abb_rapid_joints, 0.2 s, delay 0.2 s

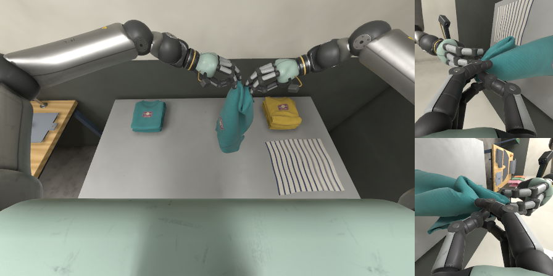R joints 75 60 -70 96 -58 40 48, 554 -160 1269, -1 86 -50, 1 51 86, 0, tips 0 2 141, 23 -7 141, 0 16 149, -23 -7 141. L joints 88 36 -88 100 -32 21 76, 555 -93 1292, 1 -88 -48, -1 48 -88, 0, tips 0 -2 140, 23 6 141, 0 -16 149, -23 4 141. Torso joints 939. Base. Head 0 60. Camera 124 -1 1648, 49 0 -87, 0 -100 0
T_ROB_R: MoveAbsJ [75.0,60.4,-69.6,95.9,-58.1,40.5,47.9], vmax, fine, tool0;
T_ROB_R: g_MoveTo 0.0;
T_ROB_R: Set_thumb [0.0,1.7,141.0];
T_ROB_R: Set_index [23.0,-6.8,140.7];
T_ROB_R: Set_middle [0.0,16.2,149.4];
T_ROB_R: Set_ring [-23.0,-6.9,140.7];
T_ROB_L: MoveAbsJ [87.6,35.7,-88.0,100.2,-32.4,20.7,75.9], vmax, fine, tool0;
T_ROB_L: g_MoveTo 0.0;
T_ROB_L: Set_thumb [0.0,-1.9,139.7];
T_ROB_L: Set_index [23.0,5.8,140.9];
T_ROB_L: Set_middle [0.0,-16.1,149.0];
T_ROB_L: Set_ring [-23.0,4.3,141.0];
Set_torso [939.0];
Set_base [0.0,0.0,0.0];
Set_head [0.0,60.2];

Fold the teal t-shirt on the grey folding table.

T_ROB_R: MoveAbsJ [73.3,56.9,-69.4,98.5,-55.9,34.2,51.1], vmax, fine, tool0;
T_ROB_R: Set_thumb [0.0,15.6,131.9];
T_ROB_R: Set_index [23.0,-6.5,141.1];
T_ROB_R: Set_middle [0.0,-7.0,140.0];
T_ROB_R: Set_ring [-23.0,-7.0,140.6];
T_ROB_L: MoveAbsJ [88.6,41.0,-91.6,101.9,-32.0,23.2,73.2], vmax, fine, tool0;
T_ROB_L: g_MoveTo 0.1;
T_ROB_L: Set_thumb [0.0,-13.2,132.4];
T_ROB_L: Set_middle [0.0,5.5,140.4];
T_ROB_L: Set_ring [-23.0,4.4,140.9];
Set_torso [933.1];
Set_head [0.1,60.0];
